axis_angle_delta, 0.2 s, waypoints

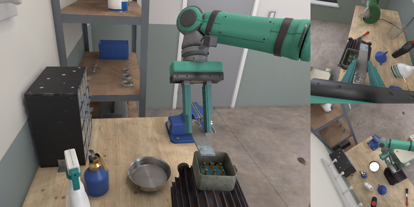R 625 249 308, -5 57 -82, 100 8 0, 36. Camera 759 734 626, -4 -89 -46, -100 2 5

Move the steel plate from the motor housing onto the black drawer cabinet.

position: 4.3 -2.9 2.2; rotation: 0.18 -0.03 -0.98 8.1; gripper: 2.6
